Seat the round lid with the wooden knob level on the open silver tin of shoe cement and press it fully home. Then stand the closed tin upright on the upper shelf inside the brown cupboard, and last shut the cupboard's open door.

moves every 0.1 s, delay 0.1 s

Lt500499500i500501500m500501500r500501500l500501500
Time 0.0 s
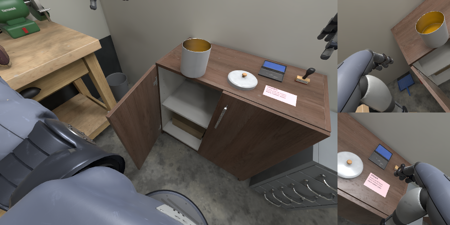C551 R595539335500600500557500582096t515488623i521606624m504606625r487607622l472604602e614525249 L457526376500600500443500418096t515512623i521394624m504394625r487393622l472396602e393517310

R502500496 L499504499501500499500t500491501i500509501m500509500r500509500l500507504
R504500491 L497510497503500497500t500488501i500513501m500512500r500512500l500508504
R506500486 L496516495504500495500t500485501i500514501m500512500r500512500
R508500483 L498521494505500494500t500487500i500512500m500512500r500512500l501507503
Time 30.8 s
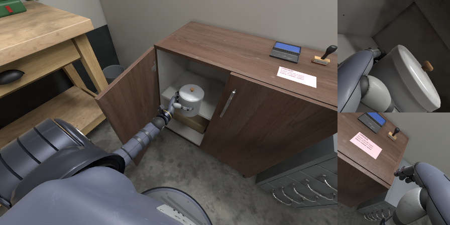C551 R615539296500600500556500583096t515488623i521606624m504606625r487607622l472604602e629533213 L529639388597498524524502403096t515515620i520383616m503382618r487383615l471390599e445630291

L523499533500500501500
L522501531
L520503528
L516506524e528489522
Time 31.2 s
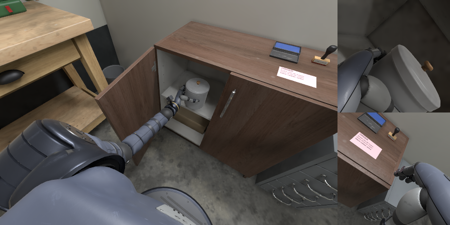C551 R615539296500600500556500583096t515488623i521606624m504606625r487607622l472604602e629533213 L538640401597498524524502403096t515515620i520383616m503382618r487383615l471390599e454627302

L513508520
L509509513
L506507507
L503505502
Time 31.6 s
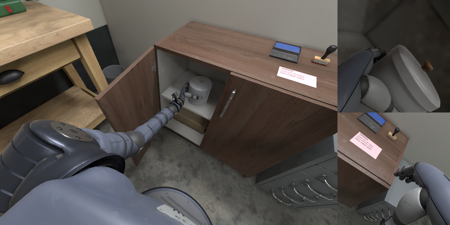C551 R615539296500600500557500583096t515488623i521606624m504606625r487607622l472604602e629533213 L544645410597499524524502403096t515515620i520383616m503382618r487382615l471390598e466621312

L500503501
L499504500
L500504499
L500503499
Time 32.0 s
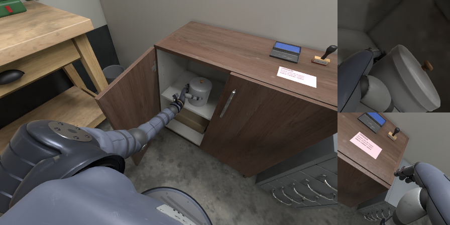C551 R615539296500600500556500583096t515488623i521606624m504606625r487607622l472604602e629533213 L545647411597498524524502403096t516515620i520382616m503382618r487382615l471390598e468620313

hold
L499501499499500500500
L499501499t497467504r499503501l498504502
hold
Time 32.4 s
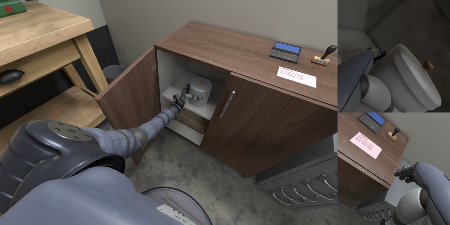C551 R615539296500600500556500583096t515488623i521606624m504606625r487607622l472604602e629533214 L545647411597499524524502403096t517514621i521382616m504382618r488382615l472390598e468620313

L499502500t499475504i501509503m501507501l498501501
Lt499488503i501504502m501503501r500501501l499500500
L498502500t499500500i500499500m500499500r500499500l500499499
Lt500502499i500498498m500498498r500498498l500499499
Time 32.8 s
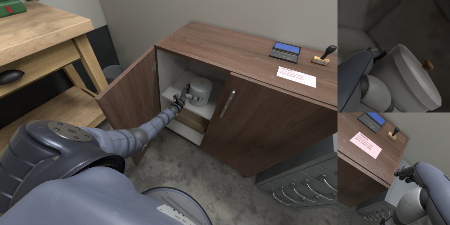C551 R615539296500600500556500583096t515488623i521606624m504606625r487607622l472604602e629533214 L545647411597499524524502403096t517515620i521382616m504381618r487382615l472390598e468620313

Lt501502499i500497497m500497497r500498498
Lt500502498i500495496m500495496r500495496l499495496
Lt502511493i500491493m500493494r500490493l498485486
Lt497516489i500492494m500492494r500490492l497484483
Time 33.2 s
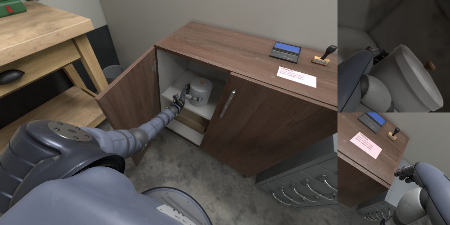C551 R615539296500600500556500583096t515488623i521606624m504606625r487607622l472604602e629533214 L545648411597499524524501403096t518519618i521377612m504377614r487378611l472388597e468621313

L500500500t496514490m500494495l497490489
Lt497508493
Lt499503497
L495499499
